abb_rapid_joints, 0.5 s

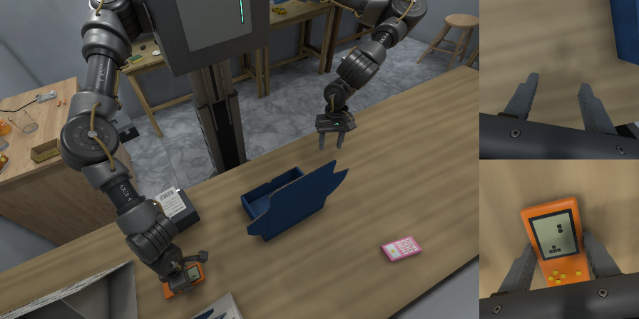R joints 71 28 -123 51 -46 11 33, 578 -391 14, 1 0 -100, 100 -1 1, 57. L joints 69 40 -96 113 -72 -29 133, 442 235 130, 14 -6 -99, -45 -89 -1, 50. Torso joints 871. Base. Camera 849 -246 762, -62 20 -76, 43 89 -11
T_ROB_R: MoveAbsJ [71.5,28.0,-123.4,50.6,-46.1,10.7,33.0], vmax, fine, tool0;
T_ROB_R: g_MoveTo 57.2;
T_ROB_L: MoveAbsJ [69.1,39.7,-95.9,113.4,-71.7,-28.5,132.6], vmax, fine, tool0;
T_ROB_L: g_MoveTo 50.5;
Set_torso [870.7];
Set_base [0.0,0.0,0.0];

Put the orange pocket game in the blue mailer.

T_ROB_R: MoveAbsJ [78.0,33.0,-121.3,61.8,-51.5,7.2,35.2], vmax, fine, tool0;
T_ROB_R: g_MoveTo 46.3;
T_ROB_L: MoveAbsJ [69.1,39.7,-95.9,113.5,-71.7,-28.5,132.6], vmax, fine, tool0;
